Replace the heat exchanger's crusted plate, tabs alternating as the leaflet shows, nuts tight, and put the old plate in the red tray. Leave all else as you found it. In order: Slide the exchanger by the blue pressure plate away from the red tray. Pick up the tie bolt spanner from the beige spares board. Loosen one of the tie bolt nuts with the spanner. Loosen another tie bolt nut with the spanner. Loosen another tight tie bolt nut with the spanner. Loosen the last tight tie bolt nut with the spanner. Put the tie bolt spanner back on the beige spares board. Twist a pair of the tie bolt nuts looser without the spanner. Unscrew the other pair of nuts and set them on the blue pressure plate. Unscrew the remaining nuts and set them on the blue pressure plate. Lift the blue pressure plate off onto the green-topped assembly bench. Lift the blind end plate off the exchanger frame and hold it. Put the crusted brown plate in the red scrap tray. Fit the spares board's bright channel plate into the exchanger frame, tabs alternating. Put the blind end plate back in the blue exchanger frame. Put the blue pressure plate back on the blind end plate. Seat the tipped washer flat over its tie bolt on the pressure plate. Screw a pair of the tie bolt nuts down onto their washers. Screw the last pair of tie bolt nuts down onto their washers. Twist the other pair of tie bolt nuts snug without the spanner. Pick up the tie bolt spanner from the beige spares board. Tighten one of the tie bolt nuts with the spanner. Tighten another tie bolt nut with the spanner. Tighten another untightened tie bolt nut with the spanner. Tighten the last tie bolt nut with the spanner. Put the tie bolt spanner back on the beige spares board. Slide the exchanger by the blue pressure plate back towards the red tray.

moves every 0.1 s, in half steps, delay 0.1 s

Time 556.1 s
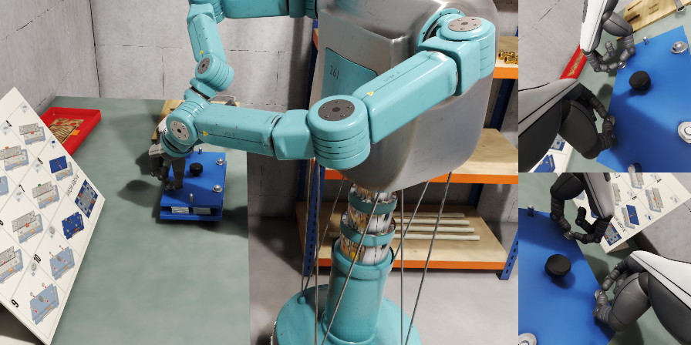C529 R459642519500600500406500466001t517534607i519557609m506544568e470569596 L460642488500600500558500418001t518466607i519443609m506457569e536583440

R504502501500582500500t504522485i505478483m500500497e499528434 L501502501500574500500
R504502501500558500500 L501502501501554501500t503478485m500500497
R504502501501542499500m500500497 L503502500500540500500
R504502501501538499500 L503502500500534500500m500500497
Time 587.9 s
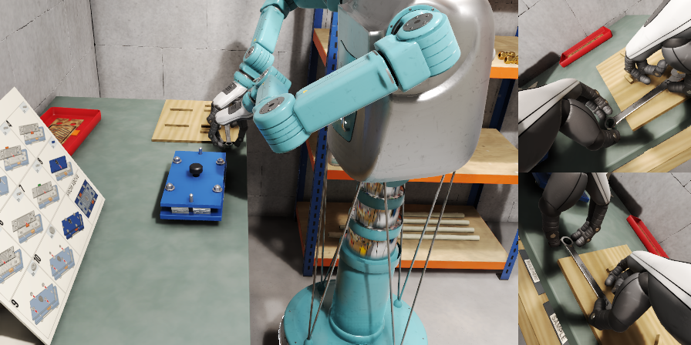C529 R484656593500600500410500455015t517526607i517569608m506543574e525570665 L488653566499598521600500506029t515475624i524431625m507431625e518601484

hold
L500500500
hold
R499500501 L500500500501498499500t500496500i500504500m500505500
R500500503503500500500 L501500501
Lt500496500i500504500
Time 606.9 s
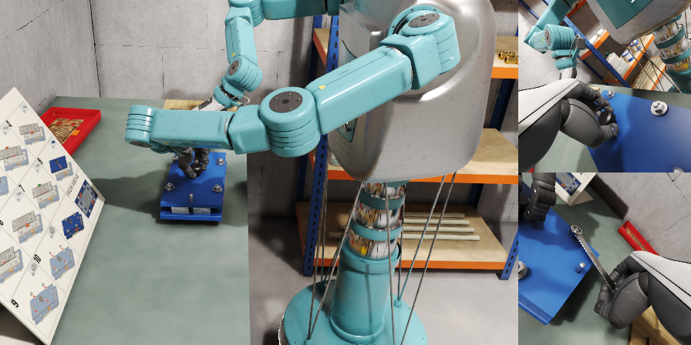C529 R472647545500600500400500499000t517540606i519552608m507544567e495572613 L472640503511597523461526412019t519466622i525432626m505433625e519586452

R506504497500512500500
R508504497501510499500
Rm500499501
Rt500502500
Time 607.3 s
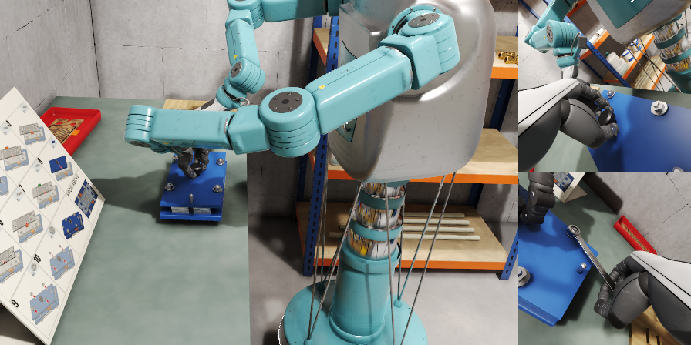C529 R473647544500600501400500507000t518541606i519553609m507545568e495573611 L472640503511597523461526412019t519466622i525432626m505433625e519586452

R503504497t500504498i501493496
Rt501506497i502491495m500500498
Rt500504498i501492496m500500497
R499504499497496500500t501500500i499495498 L498534511
R494502497497490500500t500499500 L502532510
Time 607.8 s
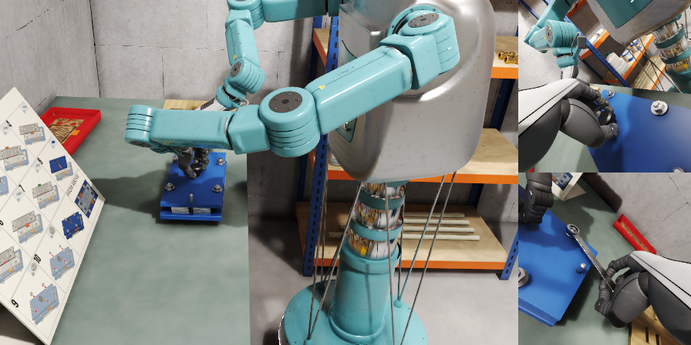C529 R472647544500600501400500507000t518542605i522553609m507545566e495573611 L472640503511597523461525412019t519466622i525432626m505433625e519586451

R486504503500488500500m500500501 L503528508
R482504508500486500500m500500502 L506522508501500499500
R479502508500486500500t500502499 L507514507
R479500508499488501500m500500502 L506504508
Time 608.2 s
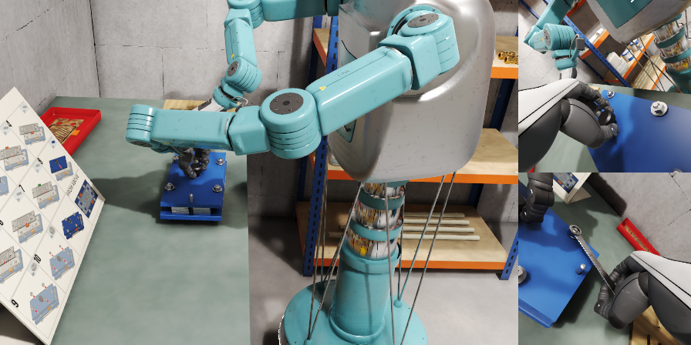C529 R470647545501600501400501499000t518540606i519551608m507544566e495572614 L472640503510597523461525412019t518467622i525433626m505433625e519586450

R483500506499490501500 L504500507
Ri501498498 L504500507
Rt501501499
hold
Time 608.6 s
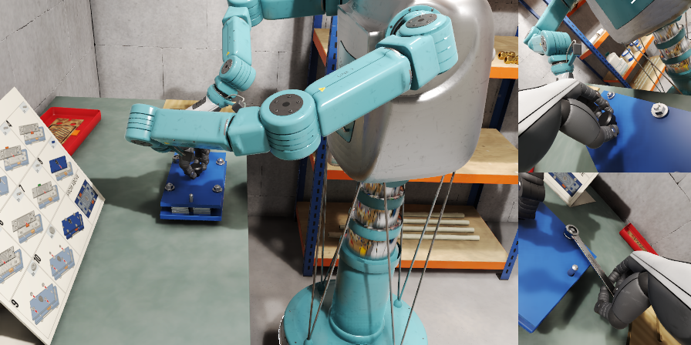C529 R467647546500600500400500493000t517540606i519551608m507544568e495572616 L473639503511597523461525411019t518468623i524434626m505434625e520586450

hold
Rt500504498i500496497 L503498506503498500500t501481494i498511497m501510496
Rt501508497i501493496m500500498 L503494506t501500500i500501500m500501500
R500500500m500500497 L503492506t500501500i500499500m500499500
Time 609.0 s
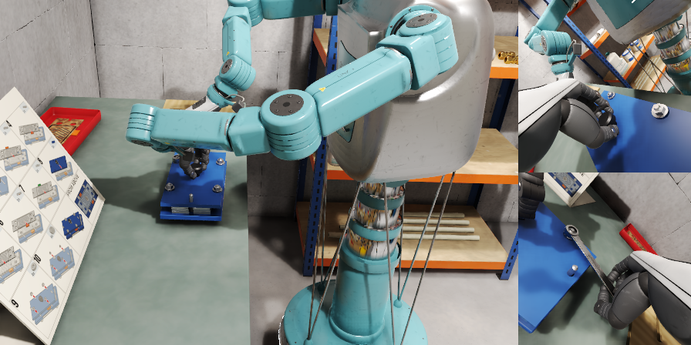C529 R467647546500600500400500493000t517540605i519551608m507544568e495572616 L473639503510597523462526411020t518469623i525434626m505434626e520586449

Rt501507497 L503490506t500501500i500498500m500498500
Rm500500497 L503482503t500499499i500497500m500497500
Rm500501498 L500474503499496499500t500498499i500497500m500497500e502484489
L493462510494474497500t499504500i500494500m500494500e513478468
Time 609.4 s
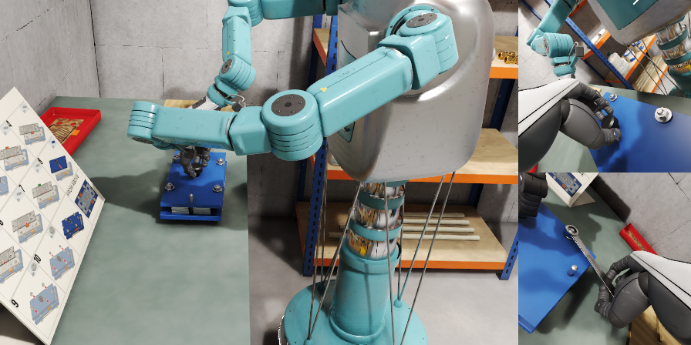C529 R467647546500600500400500493000t518541606i521551608m507544564e495572616 L473636503510597524462526411028t518474624i525432626m505431626e520585448

L488456519490450496500t498505500m501496499e523476453
Rm500500499 L484470523488432492500t497506500i499497499e530482448
L480488528488424492500m502499500e527484457
L475500529488418489500t499501501i499500500e520480467
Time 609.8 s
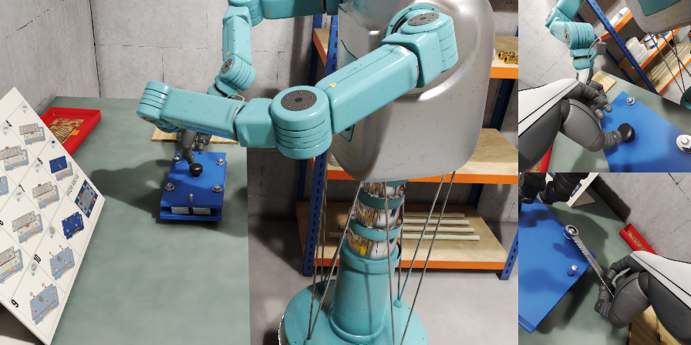C529 R467647546500600500400500493000t518541606i521551608m507545563e495572616 L470630507506598520498520402037t516479624i524427625m505427625e525580439

L475502529490414488500e511472477
L477506528494418486500e500470489
L477508528497424486500
L478512526497424486500e488492510
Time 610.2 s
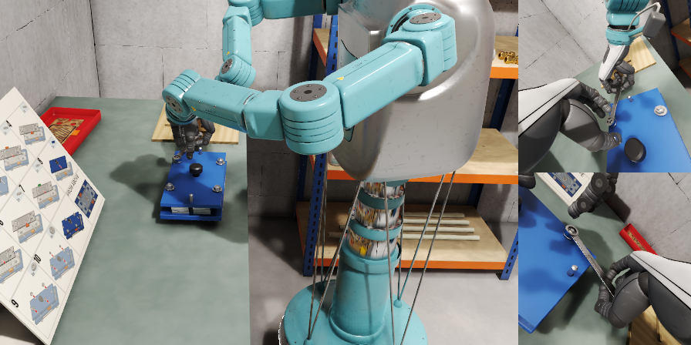C529 R467647546500600500400500493000t518541606i521551608m507545562e495572616 L465630513505599516554511416038t515480625i524427626m507426626e525574436

L480514525498422484500e488512519
L481518520501424484500
L485520516504428487500
L490518510503448491500
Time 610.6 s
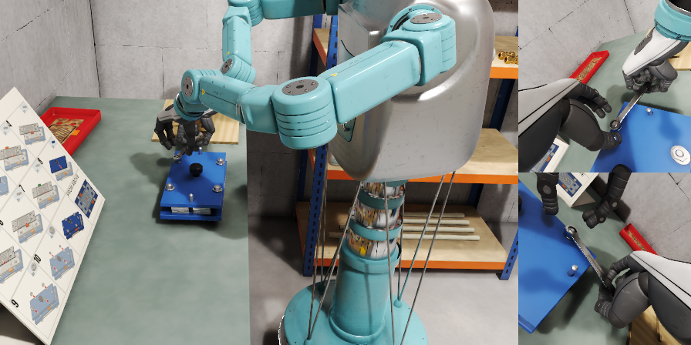C529 R467647546500600500400500493000t518541606i521551608m507545562e495572616 L461633518507598518589502455038t515479625i524427626m507426626e523578440

L494508503501474496500
L497502500
hold
hold
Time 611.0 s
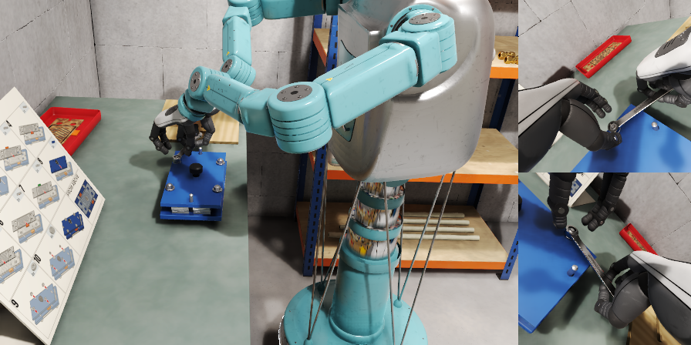C529 R467647546500600500400500493000t518541606i521551608m507545562e495572616 L460635519507598520596499472038t515479625i524427626m507426626e522579442

R499498501 L500512500502500504500t500495500i500504500m500504500
R499496501500498500500 L501522501502498507500t500495499i500503499m500503499
R499496501 L503526500t501484497i499508499m499508498
L501520501500500503500t500498500i500502500m500502500
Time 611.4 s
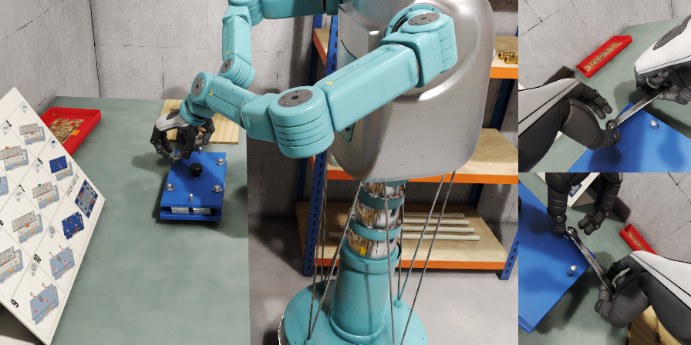C529 R467647546500600500400500492000t518541606i521551608m507545562e495571616 L460638519503598521596503472028t515473624i523431625m506430625e523582442

L500512500t501491498i500505499m500505499
L500506500t499506501i501499500m500499501
hold
hold
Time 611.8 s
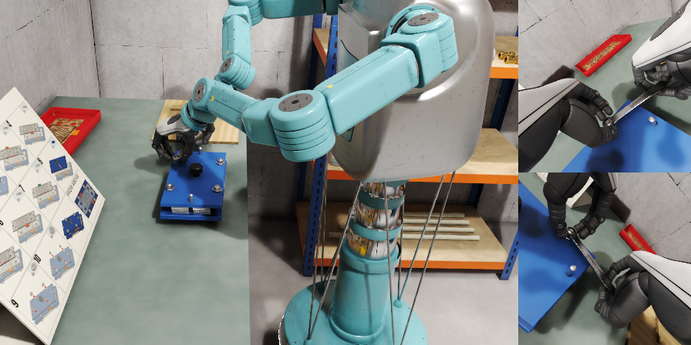C529 R467647546500600500400500492000t518541606i521551608m507545562e495571616 L460640519503598521596503472024t515472624i524433625m506432625e523583442

hold
Lt500496500i500503500m500505500
hold
Li500504500m500505500
Lt500497500i500504500
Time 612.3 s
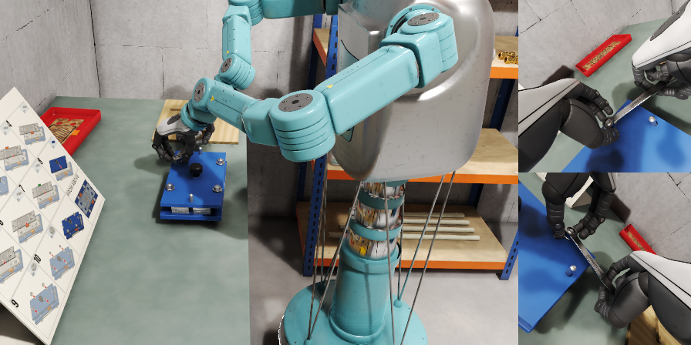C529 R467647546500600500400500492000t518541606i521551608m507545562e495571616 L460640519503598521596503472020t515470624i524435625m506436625e523583442

Li499500500m500502499
Lt501493498i499502499m500504498
Lt501486496i499505499m500507497
Lt501486495i499506498m500507497
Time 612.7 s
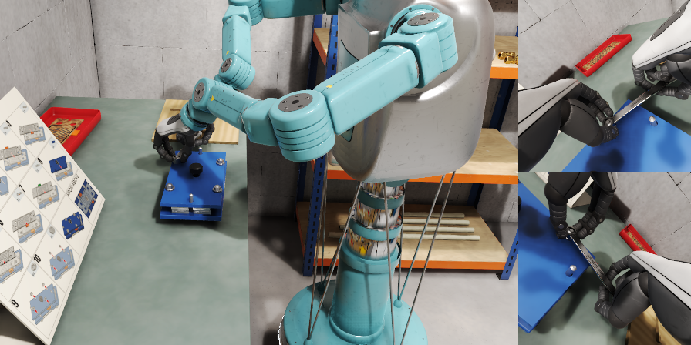C529 R467647546500600500400500492000t518541606i521551608m507545562e495571616 L460640519503598521596503472014t516467623i523437624m506438625e523583442

Lt501486495m500508496
Lt501487496m499508497
Li500506499m499509497
Lt501487496
hold
